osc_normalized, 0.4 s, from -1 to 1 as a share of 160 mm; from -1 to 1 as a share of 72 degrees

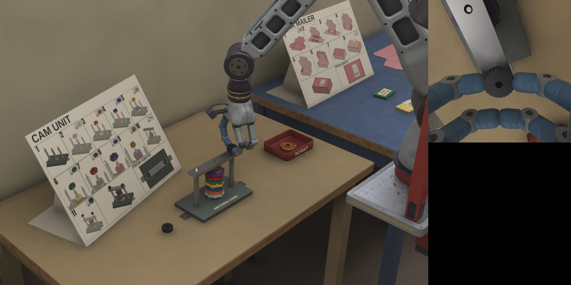R 682 293 908, 0 0 -100, 94 -35 0, 22, tips 19 -19 131, 18 19 131, -18 6 125, -18 -7 126. Base. Camera -291 1374 1746, 61 -62 -49, -71 -70 1

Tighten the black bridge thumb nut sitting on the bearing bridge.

[-0.060, 0.072, -0.002, -0.002, -0.004, -0.713, 0.89, 0.000, 0.000, 0.000, 0.000, 0.000, 0.000, 0.000, 0.000, 0.000, 0.000, 0.000, 0.000, 0.000, 0.000, 0.000]
